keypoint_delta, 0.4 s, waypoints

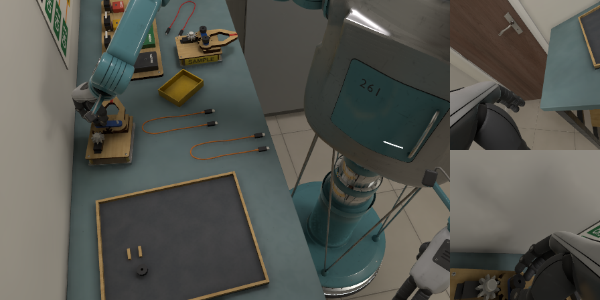R -322 729 622, 0 100 1, -83 0 55, 20, tips 12 28 124, 24 63 125, 5 63 125. L 317 664 195, 0 100 0, 62 0 79, 96, tips 15 12 123, 21 -106 124, 4 -106 125. Base. Camera 814, 0 81 58, 100 0 0

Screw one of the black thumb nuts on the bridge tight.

R500500501514501531485501468t503496501i500505501m501505500 L500500500 B499500500
